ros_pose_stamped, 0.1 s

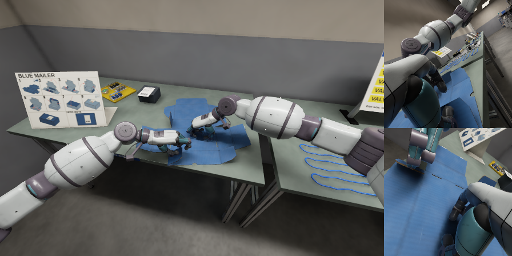R 720 -45 3, 0 1 -100, 25 97 1, 19, tips 24 31 133, 25 86 136, 8 54 93. L 604 40 45, 7 -55 -83, -10 83 -55, 18, tips 24 -31 133, 25 -85 135, 8 -54 93. Base. Camera 202 -1 583, 72 0 -70, 0 -100 0
right_pose: {position: {x: 0.7202, y: -0.0454, z: 0.0028}, orientation: {x: -0.126, y: -0.992, z: -0.005, w: 0.001}}
right_gripper: {position: 0.0185}
right_thumb: {thumb_x: 0.0242, thumb_y: 0.0311, thumb_z: 0.1333}
right_index: {index_x: 0.0251, index_y: 0.0859, index_z: 0.1355}
right_middle: {middle_x: 0.0085, middle_y: 0.0541, middle_z: 0.0926}
left_pose: {position: {x: 0.6038, y: 0.0405, z: 0.0447}, orientation: {x: -0.057, y: 0.956, z: -0.287, w: 0.018}}
left_gripper: {position: 0.0183}
left_thumb: {thumb_x: 0.0239, thumb_y: -0.0311, thumb_z: 0.1330}
left_index: {index_x: 0.0254, index_y: -0.0852, index_z: 0.1347}
left_middle: {middle_x: 0.0081, middle_y: -0.0543, middle_z: 0.0933}
base: {forward: 0.0000, left: 0.0000, turn_left: 0.000}

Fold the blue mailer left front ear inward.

right_pose: {position: {x: 0.7200, y: -0.0456, z: -0.0051}, orientation: {x: -0.126, y: -0.992, z: 0.001, w: 0.002}}
right_gripper: {position: 0.0221}
right_thumb: {thumb_x: 0.0241, thumb_y: 0.0312, thumb_z: 0.1333}
right_index: {index_x: 0.0233, index_y: 0.0926, index_z: 0.1391}
right_middle: {middle_x: 0.0085, middle_y: 0.0543, middle_z: 0.0933}
left_pose: {position: {x: 0.6050, y: 0.0298, z: 0.0303}, orientation: {x: -0.056, y: 0.954, z: -0.293, w: 0.022}}
left_gripper: {position: 0.0179}
left_thumb: {thumb_x: 0.0238, thumb_y: -0.0313, thumb_z: 0.1335}
left_index: {index_x: 0.0254, index_y: -0.0852, index_z: 0.1346}
left_middle: {middle_x: 0.0081, middle_y: -0.0542, middle_z: 0.0933}
